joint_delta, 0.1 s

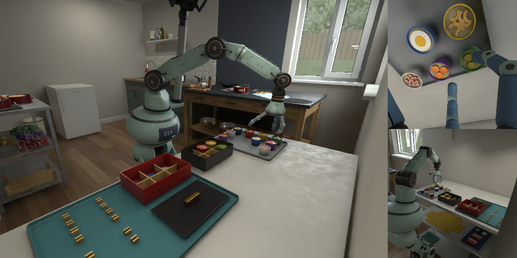R joints -26 51 62 -5 63 -9, 552 273 873, -5 -4 -100, 79 61 -6, 114, tips 0 -111 126, 36 21 147, -36 21 147. Torso joints 263. Base. Camera 882 -679 1194, -64 69 -33, 73 68 0

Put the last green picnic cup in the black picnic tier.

R493546428501523463501t500500500i500500500m500500500 B500500500
